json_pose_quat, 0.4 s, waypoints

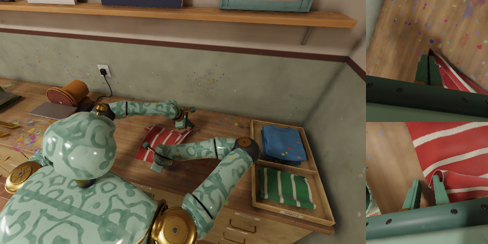R 403 -34 24, 31 37 -88, 95 -10 29, 24. L 670 -122 61, 46 -36 -81, -89 -20 -41, 2. Base. Camera -9 -299 738, 70 23 -68, 30 -95 -1
{"right": {"position": [0.403, -0.034, 0.024], "rotation": [0.027, -0.699, -0.670, -0.247], "gripper": 0.024}, "left": {"position": [0.670, -0.122, 0.061], "rotation": [0.017, -0.710, 0.634, -0.307], "gripper": 0.002}, "base": [0.000, 0.000, 0.000]}

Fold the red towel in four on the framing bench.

{"right": {"position": [0.391, -0.041, 0.051], "rotation": [0.032, -0.699, -0.688, -0.191], "gripper": 0.040}, "left": {"gripper": 0.000}}
